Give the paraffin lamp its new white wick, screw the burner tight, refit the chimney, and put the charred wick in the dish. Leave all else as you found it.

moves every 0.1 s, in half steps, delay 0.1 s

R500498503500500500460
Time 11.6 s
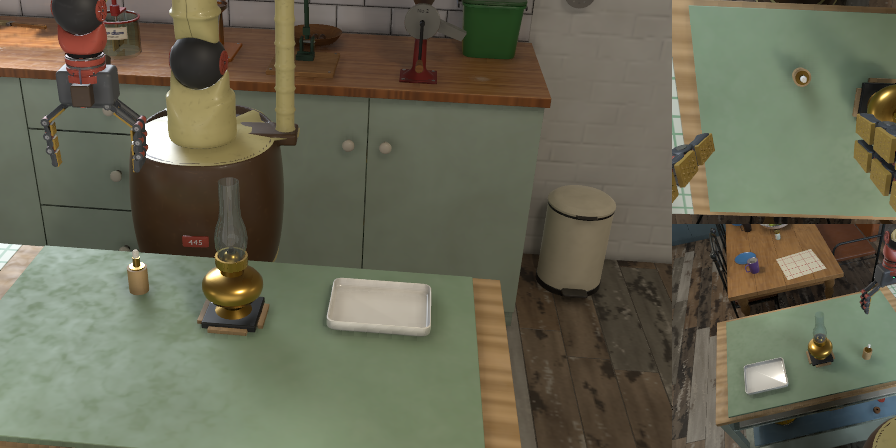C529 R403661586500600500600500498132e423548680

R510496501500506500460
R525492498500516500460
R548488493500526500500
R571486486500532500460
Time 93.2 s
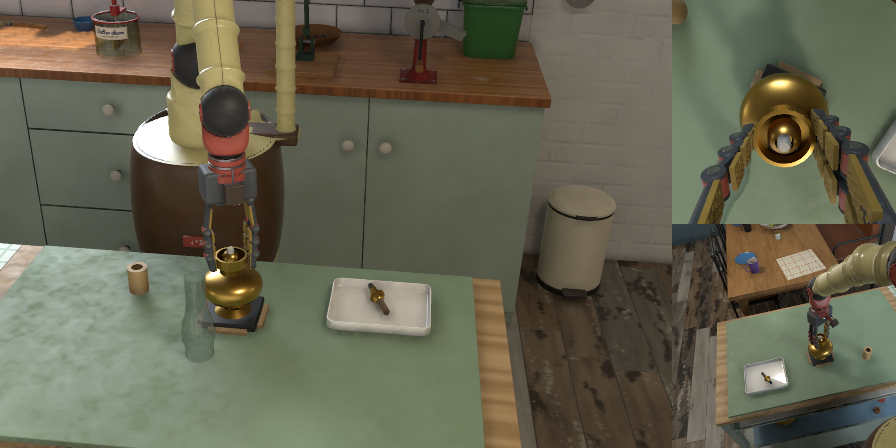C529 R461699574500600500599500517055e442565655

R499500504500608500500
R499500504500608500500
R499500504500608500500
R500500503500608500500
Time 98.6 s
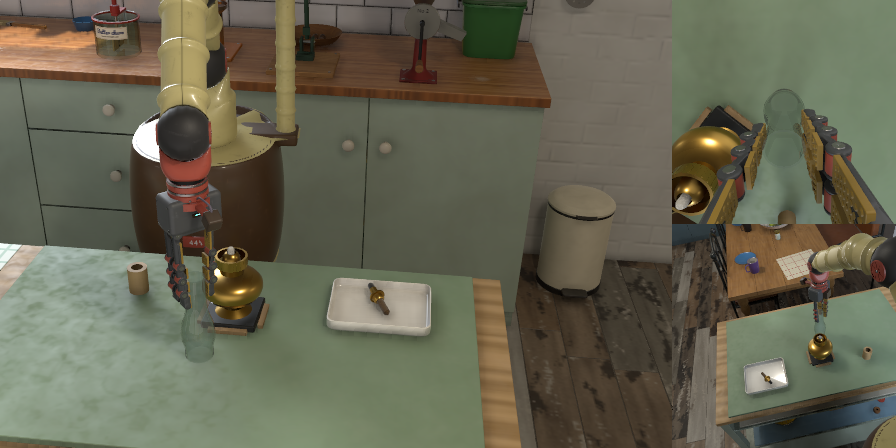C529 R450696544500600501420500440036e438576636

hold
hold
R499484502
R499468502
R499452502
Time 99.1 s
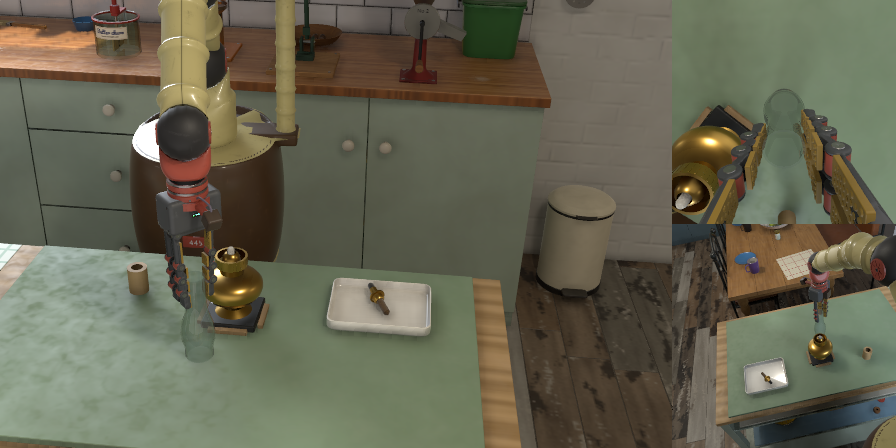C529 R450695544500600501420500440036e438575637

R497448503
R497452503
R497464503
R499480502
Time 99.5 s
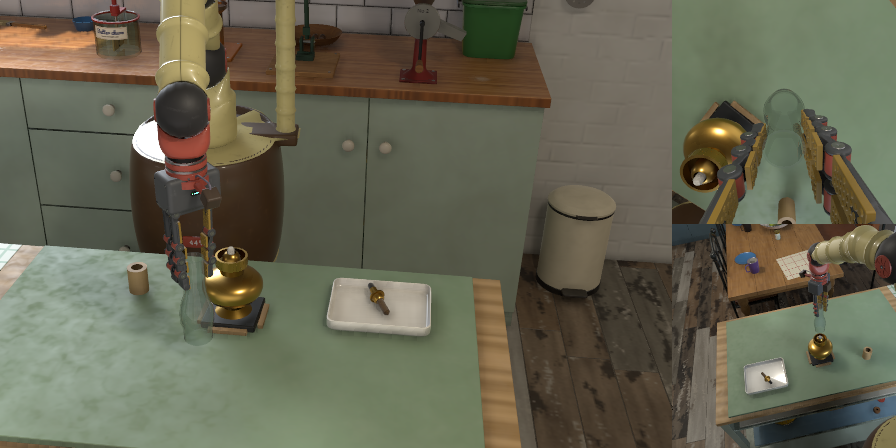C529 R450686544500600500420500440036e438572639

hold
R499496502
hold
hold
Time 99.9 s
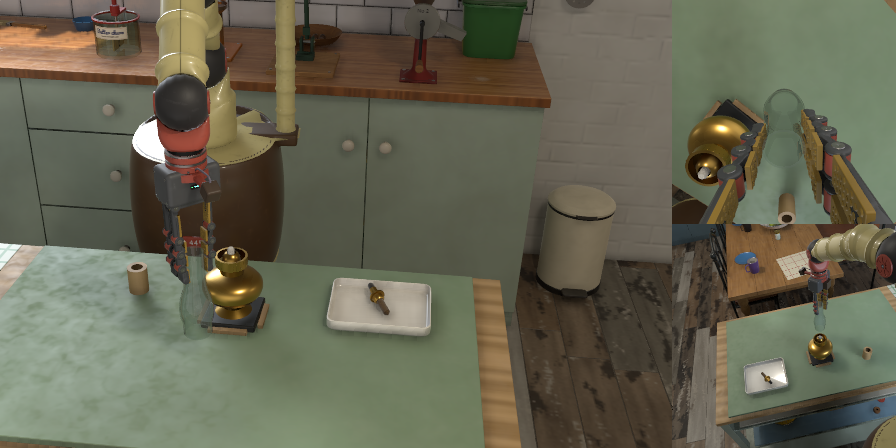C529 R450684544500600501420500440036e438571639

hold
R497496503
hold
R497496503
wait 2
R499482507500498497500
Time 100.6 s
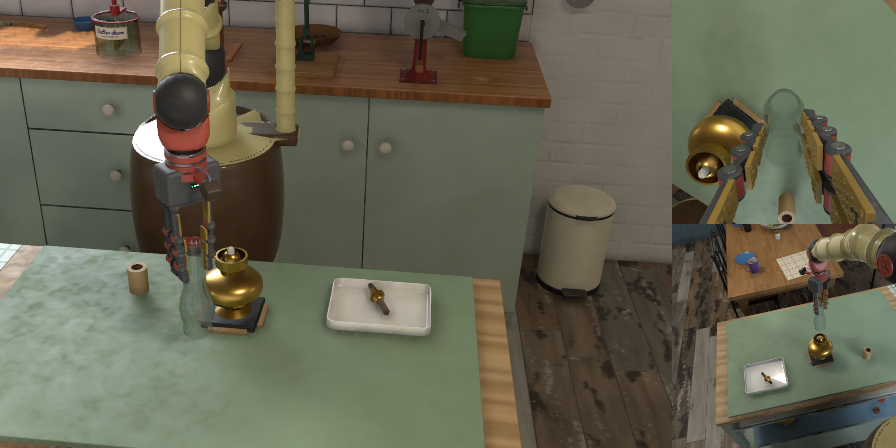C529 R450684544500600501420500440036e438571640

R501464514503498497500
R504440527504498495500
R508426538504496495500
R511414546505496494500
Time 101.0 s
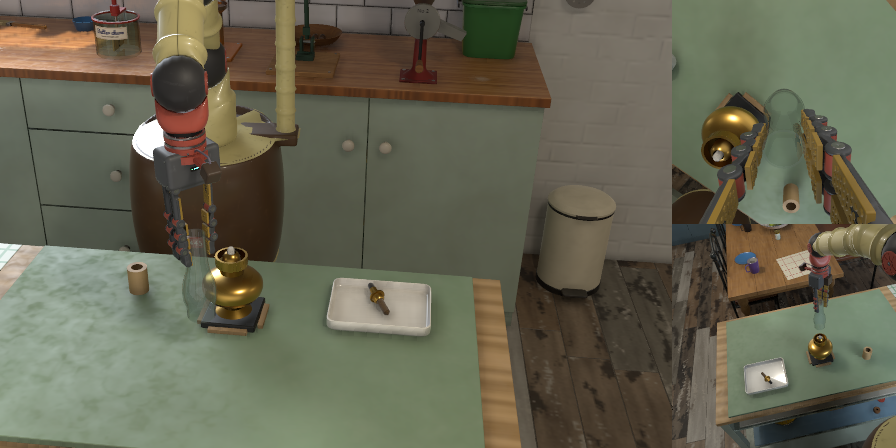C529 R451675547502600502421503438036e437568643

R513414553507496495500
R514416556507494495500
R514418556506492492500
R517428558506494492500
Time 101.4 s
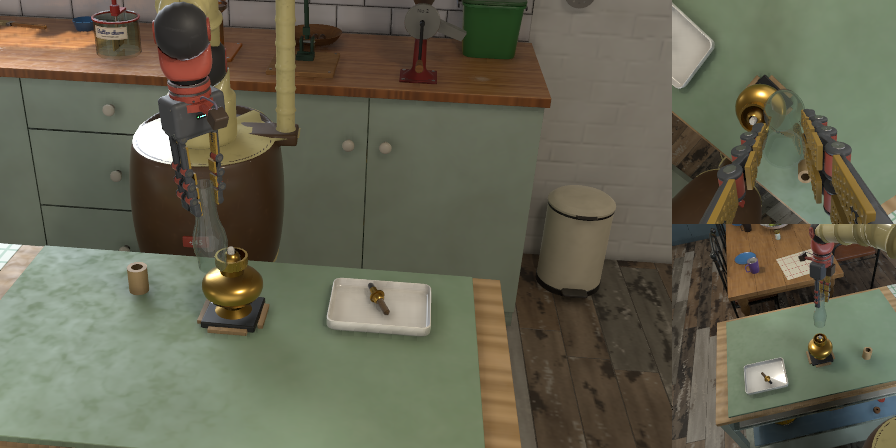C529 R454656560507600506425509435036e436558657

R515448560506494492500
R513486550507494495500
R509522536507494495500
R505552519507496495500
